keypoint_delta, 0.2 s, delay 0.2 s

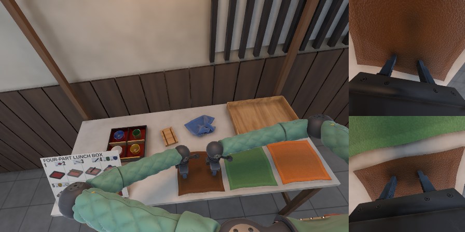R 120 1061 516, 0 100 -1, 6 -1 -100, 56. L -50 1060 505, 0 100 0, 6 0 -100, 55. Base. Camera 1878, -8 74 67, 99 10 0

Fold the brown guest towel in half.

R500504500 L500504500 B500500500
